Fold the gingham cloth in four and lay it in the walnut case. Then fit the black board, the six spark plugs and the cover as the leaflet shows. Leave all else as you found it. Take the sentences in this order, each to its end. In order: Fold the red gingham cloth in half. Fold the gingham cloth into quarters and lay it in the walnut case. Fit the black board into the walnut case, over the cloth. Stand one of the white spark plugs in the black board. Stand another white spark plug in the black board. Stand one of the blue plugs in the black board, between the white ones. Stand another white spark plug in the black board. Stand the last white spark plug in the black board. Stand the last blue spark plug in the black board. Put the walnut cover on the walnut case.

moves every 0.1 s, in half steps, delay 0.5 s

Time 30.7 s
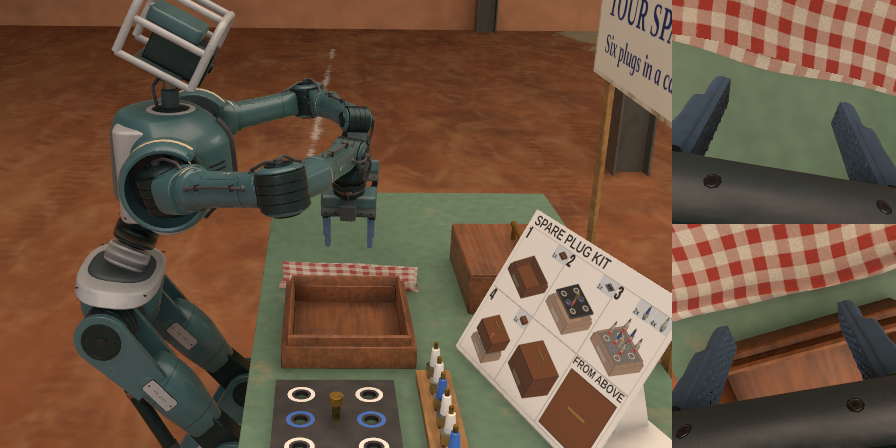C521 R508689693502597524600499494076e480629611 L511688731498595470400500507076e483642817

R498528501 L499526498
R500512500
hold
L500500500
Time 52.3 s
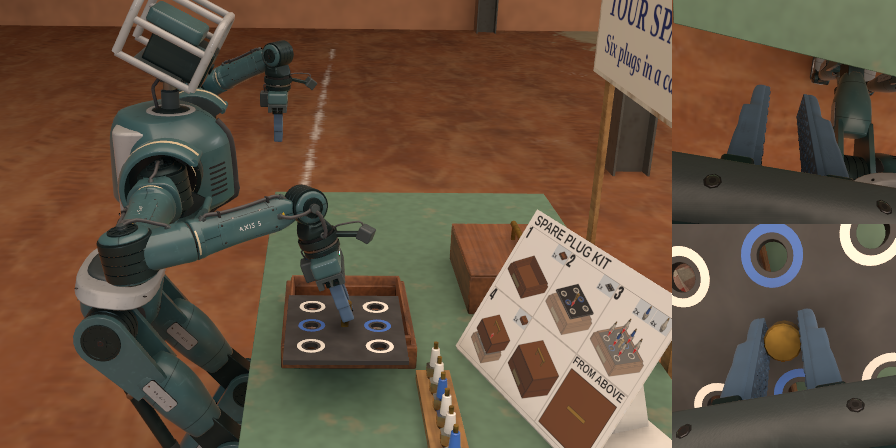C521 R508685616535594500502499400022e424644580 L465664813500600501502501400022e408642849

R500496518
hold
hold
hold
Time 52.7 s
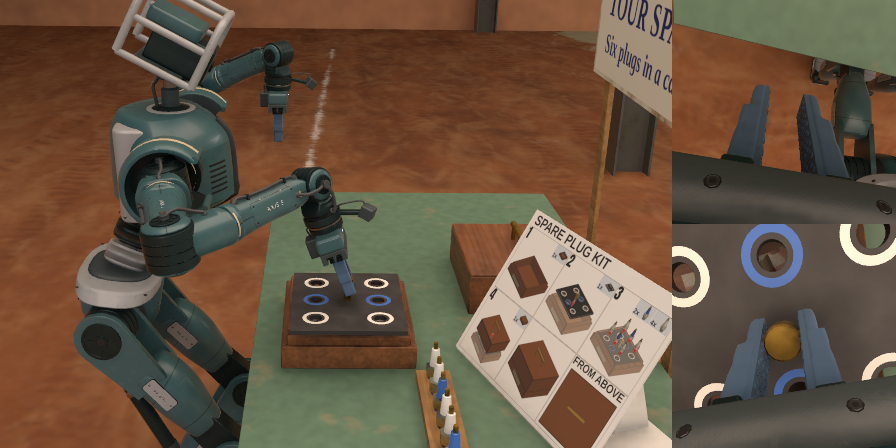C521 R509685638535594500502499400022e439640582 L465664813500600501502501400022e407641849

R501502511
R501506524 L500500500
R500512536501500502500
R498520541
R499526530
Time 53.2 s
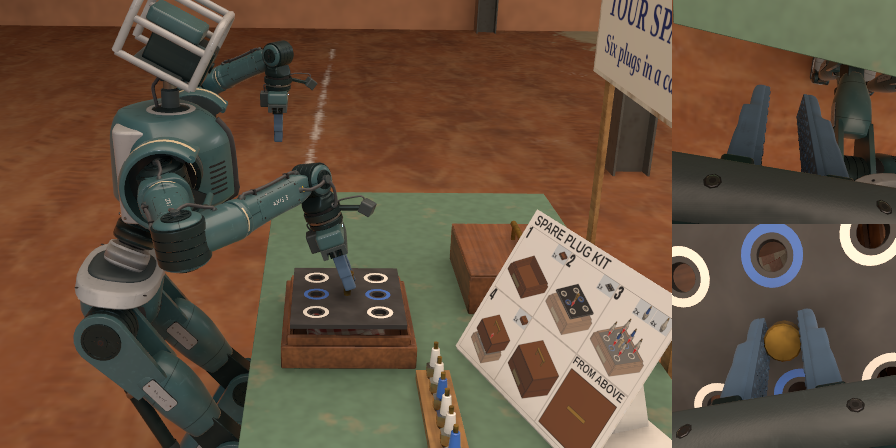C521 R509684640535594500502500400022e441640583 L465664813500600501502501400022e407642849

R499528512
R498530501
R499526498
R500522500
